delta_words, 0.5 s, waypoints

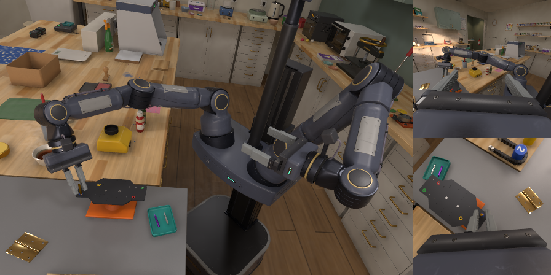R -286 613 524, 34 87 -37, -74 0 -68, 15. L 185 361 512, -74 7 67, 67 3 74, 110. Camera 702, 8 59 81, 99 -14 0

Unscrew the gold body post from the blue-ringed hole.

R away 1 cw 25 L tipaway 0
